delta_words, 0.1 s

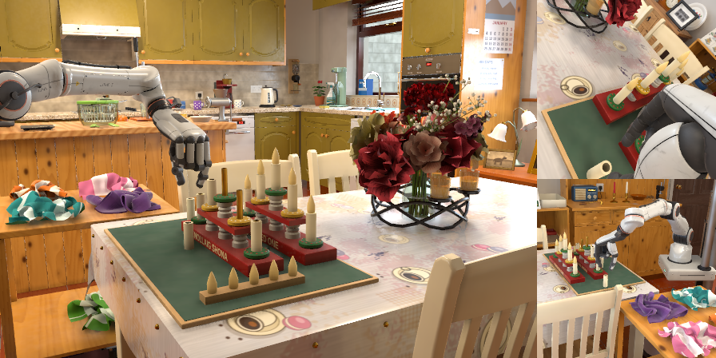R -214 242 1346, -1 100 -1, 85 0 -52, 24, tips 21 35 177, 22 99 178, 9 62 105, -14 57 94, -31 55 85. Camera 1136, 0 18 98, 100 1 0

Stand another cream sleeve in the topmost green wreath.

R left 2 down 16 away 4 tipaway 0t500499500i500499500m500500500r500500500l500500500
